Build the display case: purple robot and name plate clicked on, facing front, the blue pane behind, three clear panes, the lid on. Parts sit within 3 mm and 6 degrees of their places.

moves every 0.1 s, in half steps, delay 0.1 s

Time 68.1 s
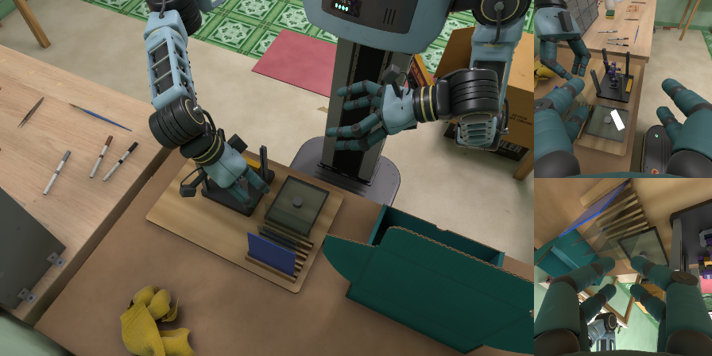C557 R484670354550586493448536577016t518484631i519516631m481516631r481484631e447623434 L527645377415547524527500596083t519550631i519450631m481450631r481550631e609678397

R513504470442434500500
R513504470439434503500
R513504470439434506500
R513504470437436507500
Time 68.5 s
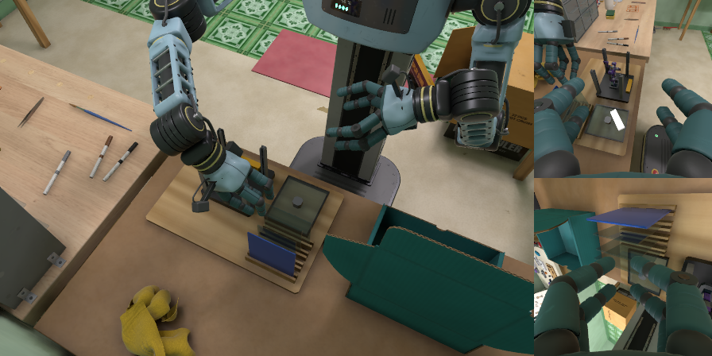C557 R487671348554583484424556534016t518484631i519516631m481516631r481484631e449627433 L527645377415547524527500596083t519550631i519450631m481450631r481550631e609678397

R513504470438438509500
R513504470437438510500
R512504468437438510500
R513504470435440511500
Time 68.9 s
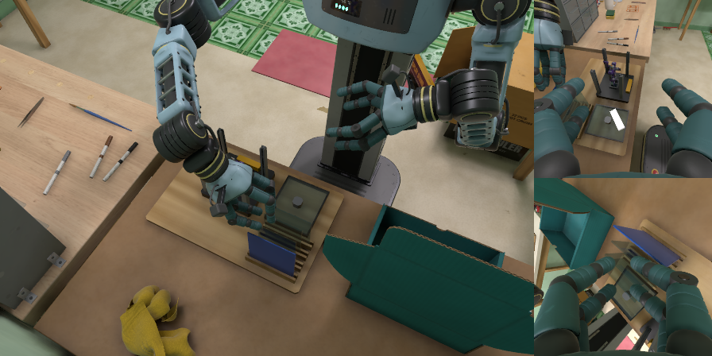C557 R489672342558578476418555482016t518484631i519516631m481516631r481484631e450630432 L527645377415547524527500596083t519550631i519450631m481450631r481550631e609678397

R513504470434442513500
R512504471434442513500
R512504471435442514500
R512504471438446514500
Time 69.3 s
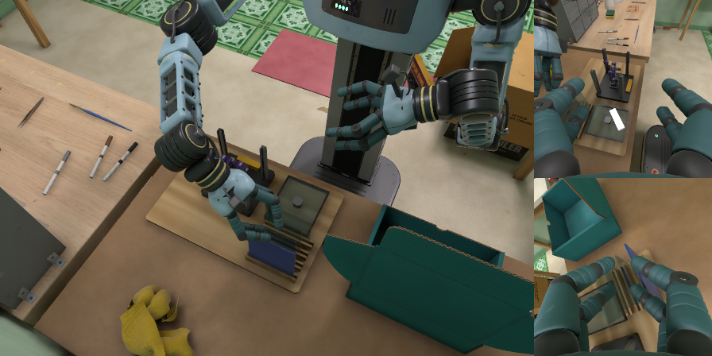C557 R491672336562571468430533436016t518484631i519516631m481516631r481484631e453633430 L527645377415547524527500596083t519550631i519450631m481450631r481550631e609678397

R512504474444452512500
R508502479457464509500
R506502489471474507500
R502500496483486505500
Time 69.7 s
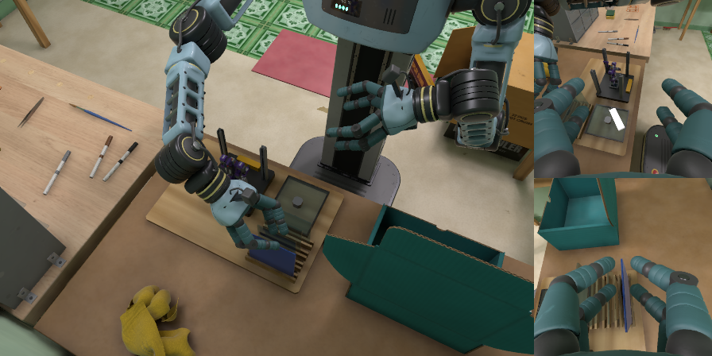C557 R493673331567565465450505414016t518484631i519516631m481516631r481484631e457636428 L527645377415547524527500596083t519550631i519450631m481450631r481550631e609678397

hold
hold
hold
R494512505
R490524506t500503499i500493498m500494498r500506498
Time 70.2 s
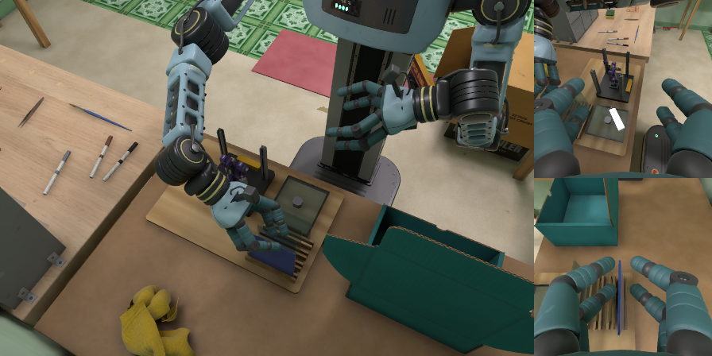C557 R493673330568564464453500412016t518484631i519516631m481516631r481484631e458636427 L527645377415547524527500596083t519550631i519450631m481450631r481550631e609678397

R491534508t500502500i500498500m500498500r500502500
R495532507t500504498i500492497m500492497r500508497
R498524504t500498501i500501501m500502501r500499501
Rt500504499i500492498m500493498r500508498
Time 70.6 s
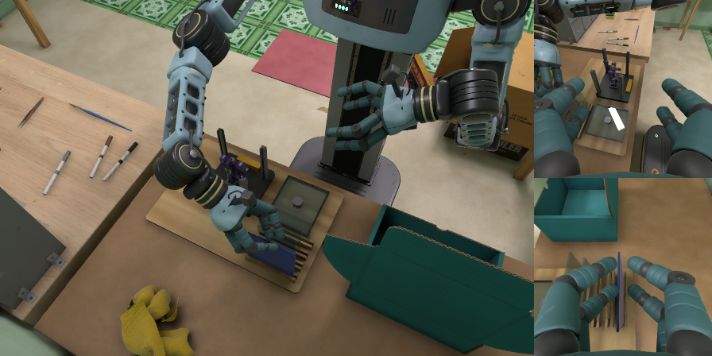C557 R492678331568564464453500412010t518486630i519512630m481513630r481487630e459638428 L527645377415547524527500596083t519550631i519450631m481450631r481550631e609678397

Rt500497501i500503501m500503501r500497501
Rt500503499i500495498m500495498r500505498
Rt500502502i500499502m500499502r500501502
Rt500502501
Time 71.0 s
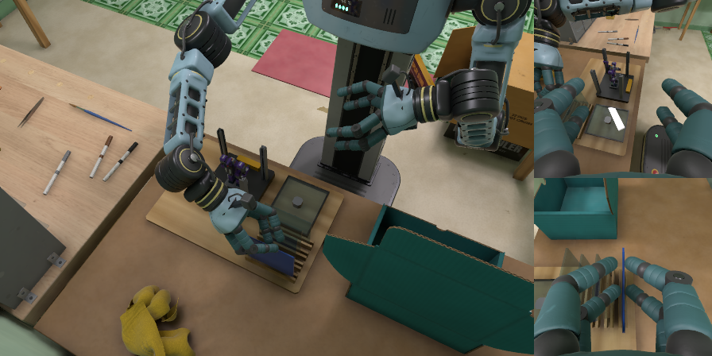C557 R491680331568564464453500412007t518487630i519510630m481511629r481490630e459639427 L527645377415547524527500596083t519550631i519450631m481450631r481550631e609678397

Rt500503501i500499502m500499502r500501502
Rt500505500i500496501m500496501r500504501
Ri500496500m500495500r500505500
Rt500505500m500499500r500501500
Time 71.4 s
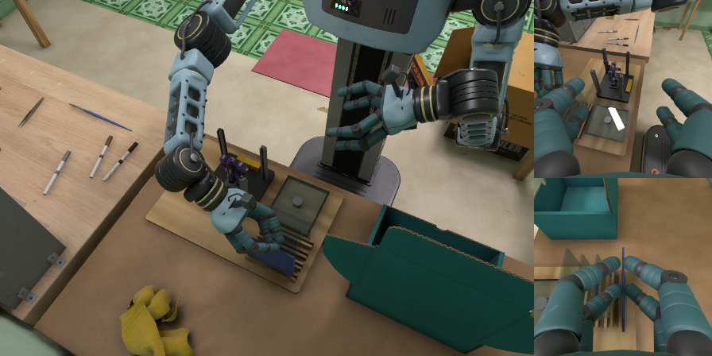C557 R491680331568564464453500412000t518491631i519507631m481509631r481492632e459639427 L527645377415547524527500596083t519550631i519450631m481450631r481550631e609678397

Rt500504498i500493496m500492496r500508496
Rt500504497i500491495m500491495r500509495
Rt500502498i500494497m500494497r500506497
Rt500502499
Ri500496498
R501496504t500502499
R501484504
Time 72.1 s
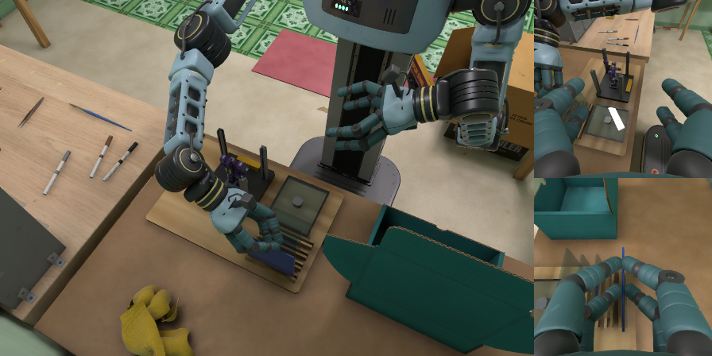C557 R491680331568564464453500412000t518492631i519505631m481508631r481493631e459639427 L527645377415547524527500596083t519550631i519450631m481450631r481550631e609678397

R500468503i500496498
R500438503t500502499
R500412503
R503388503
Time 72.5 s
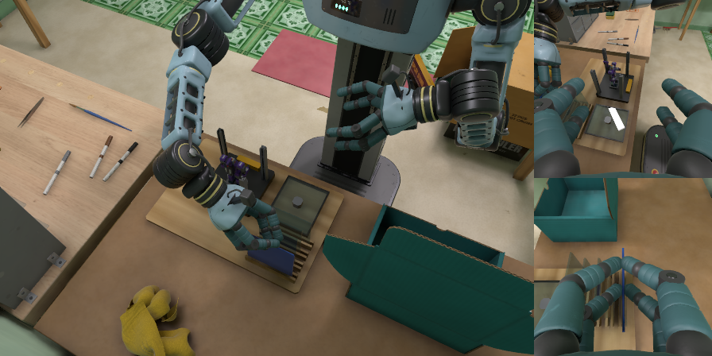C557 R491675331568564464453500412000t518492631i519505631m481508631r481493631e458637428 L527645377415547524527500596083t519550631i519450631m481450631r481550631e609678397

R501378504
R495374510
R489380518i500497498
R483398529
